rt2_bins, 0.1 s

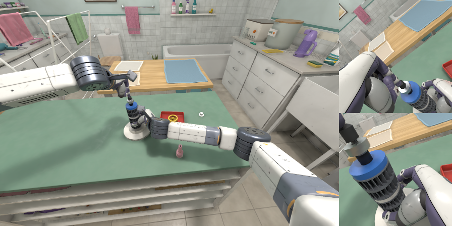R 617 123 909, 27 78 -57, 94 -33 0, 49, tips 16 13 124, 24 77 125, 6 77 125, -10 43 56, -22 42 51. L 606 130 1069, 21 -8 -97, -97 10 -22, 0, tips 21 -44 80, 17 -51 125, 6 -43 74, -10 -40 67, -22 -39 59. Base. Camera 129 -8 1388, 74 -6 -67, -9 -100 0

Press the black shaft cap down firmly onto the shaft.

0 128 128 128 128 128 128 165 128 128 128 128 128 128 128 128 128 128 128 128 128 128 128 130 128 133 128 128 128 255 128 128 128 129 129 128 128 128 128 128 128 128 128 128 128 128 128 128
